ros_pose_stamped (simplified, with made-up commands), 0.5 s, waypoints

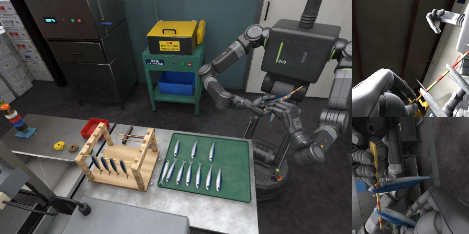R 349 12 279, -77 56 29, 24 69 -68, 8, tips 15 30 124, 15 61 125, 7 45 63, -10 43 56, -22 42 51. L 456 25 330, -40 -90 -17, 25 7 -97, 0, tips 15 -39 124, 21 -54 126, 3 -51 125, -13 -48 122, -28 -49 109. Base. Camera 1167 105 876, -57 -46 -68, -58 81 -7
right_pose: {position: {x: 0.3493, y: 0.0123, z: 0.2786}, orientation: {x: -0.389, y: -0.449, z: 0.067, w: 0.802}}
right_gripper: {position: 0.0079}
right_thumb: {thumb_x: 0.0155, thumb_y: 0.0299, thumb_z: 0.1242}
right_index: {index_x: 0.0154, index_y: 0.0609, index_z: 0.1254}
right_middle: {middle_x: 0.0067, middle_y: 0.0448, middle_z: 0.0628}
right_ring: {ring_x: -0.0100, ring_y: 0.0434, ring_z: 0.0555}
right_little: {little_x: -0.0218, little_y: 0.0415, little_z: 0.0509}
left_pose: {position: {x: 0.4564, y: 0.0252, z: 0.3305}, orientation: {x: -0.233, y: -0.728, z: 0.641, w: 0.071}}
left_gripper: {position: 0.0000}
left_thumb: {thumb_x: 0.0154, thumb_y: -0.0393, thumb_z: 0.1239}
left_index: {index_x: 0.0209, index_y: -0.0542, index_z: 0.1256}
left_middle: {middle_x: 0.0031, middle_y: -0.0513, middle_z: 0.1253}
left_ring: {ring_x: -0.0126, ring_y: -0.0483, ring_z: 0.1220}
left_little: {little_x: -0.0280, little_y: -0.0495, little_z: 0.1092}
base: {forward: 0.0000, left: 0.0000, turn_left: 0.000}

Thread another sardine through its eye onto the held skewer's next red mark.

right_pose: {position: {x: 0.3769, y: 0.0028, z: 0.2795}, orientation: {x: -0.391, y: -0.448, z: 0.068, w: 0.801}}
right_gripper: {position: 0.0000}
right_thumb: {thumb_x: 0.0157, thumb_y: 0.0400, thumb_z: 0.1220}
right_index: {index_x: 0.0166, index_y: 0.0505, index_z: 0.1223}
right_middle: {middle_x: 0.0066, middle_y: 0.0446, middle_z: 0.0630}
right_ring: {ring_x: -0.0101, ring_y: 0.0437, ring_z: 0.0551}
right_little: {little_x: -0.0213, little_y: 0.0410, little_z: 0.0517}
left_thumb: {thumb_x: 0.0148, thumb_y: -0.0533, thumb_z: 0.1188}
left_index: {index_x: 0.0208, index_y: -0.0439, index_z: 0.1217}
left_middle: {middle_x: 0.0036, middle_y: -0.0482, middle_z: 0.1239}
left_ring: {ring_x: -0.0128, ring_y: -0.0468, ring_z: 0.1213}
left_little: {little_x: -0.0280, little_y: -0.0494, little_z: 0.1092}
base: {forward: 0.0000, left: -0.0001, turn_left: 0.000}
